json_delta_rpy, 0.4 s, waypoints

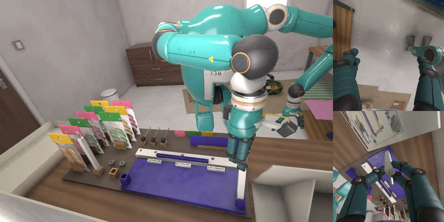R 628 -100 968, 3 -3 -100, 75 -66 5, 1, tips 0 -11 145, 12 13 147, -12 1 145. L 117 364 589, 0 0 -100, -1 -100 0, 126, tips 0 75 145, 12 -74 147, -12 -74 147. Base. Camera 909 -218 1298, -85 -10 -52, -1 98 -18

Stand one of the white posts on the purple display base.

{"right": {"position": {"x": 0.9, "y": 1.1, "z": -3.0}, "rotation": {"roll": 0.0, "pitch": 0.1, "yaw": 0.0}, "grip": 0.00, "thumb": {"thumb_x": 0.0, "thumb_y": 19.2, "thumb_z": -9.4}, "index": {"index_x": 0.0, "index_y": -28.9, "index_z": -16.9}, "middle": {"middle_x": 0.0, "middle_y": -0.6, "middle_z": 0.0}}, "left": {"position": {"x": -0.1, "y": 0.0, "z": -0.1}}}
